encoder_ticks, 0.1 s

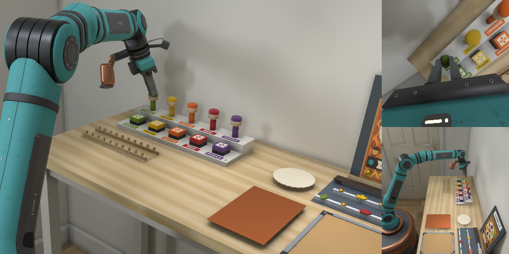R joints -23 25 74 -17 71 -120, 898 288 908, 28 -18 -94, -55 -84 0, 19. Base. Camera -275 -630 1380, 78 51 -37, 56 -83 5
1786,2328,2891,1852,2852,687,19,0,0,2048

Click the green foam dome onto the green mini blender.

1786,2330,2892,1852,2852,687,14,0,0,2048
